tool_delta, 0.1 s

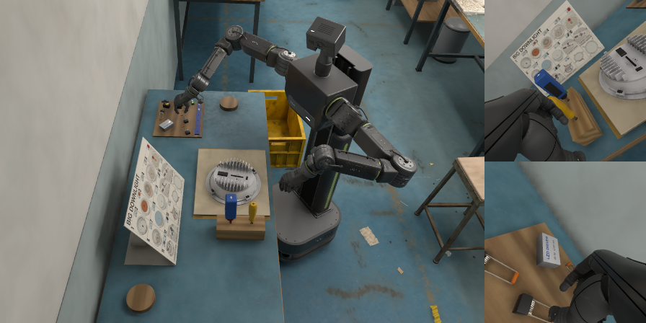R -236 1362 1576, -3 99 12, -98 0 -20, 13, tips 12 21 104, 13 57 106, 5 37 62, -8 34 55, -18 33 50. L 234 1189 965, 0 100 0, 99 0 11, 25, tips 13 -13 105, 13 -65 105, 5 -36 63, -8 -34 55, -18 -33 50. Base. Camera 1410, 4 74 68, 100 -5 0

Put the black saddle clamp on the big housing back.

R451525507501505506501t501500500i500500500m500500500r500500499l500500500 L500500500500500500501t500500500m499500500r500501500l500500500 B500500500
